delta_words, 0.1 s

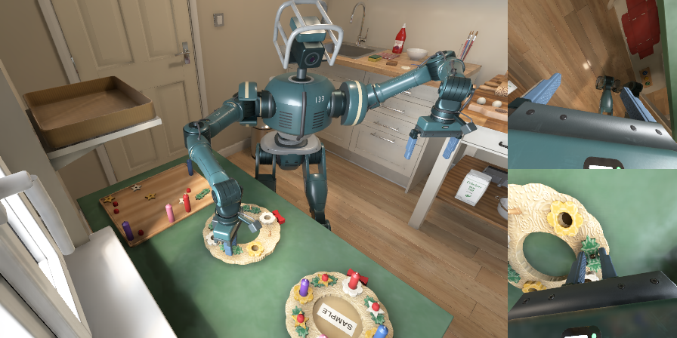R -72 663 538, 0 100 0, -30 0 -95, 25. L 536 469 732, 0 100 0, -100 0 -1, 110. Base. Camera 705, 0 58 82, 100 1 0

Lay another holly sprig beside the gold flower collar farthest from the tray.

R down 6 away 1 close 9 B500500500
